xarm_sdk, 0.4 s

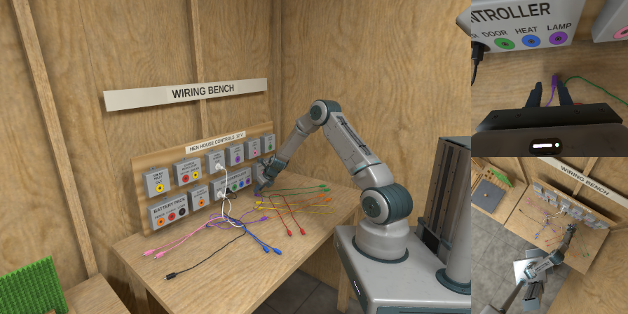R 461 -518 53, 44 -38 -82, -65 -76 0, 30. Base. Camera 445 765 658, 9 -95 -31, -100 -8 -5
arm.set_servo_cartesian([460.5, -518.0, 52.5, 179.8, -35.3, -40.3])
arm.set_gripper_position(233)
base.move(0.0, 0.0, 0.0)

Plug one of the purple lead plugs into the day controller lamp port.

arm.set_servo_cartesian([468.9, -525.4, 60.1, 179.7, -35.3, -40.3])
base.move(0.3, 0.0, 0.0)
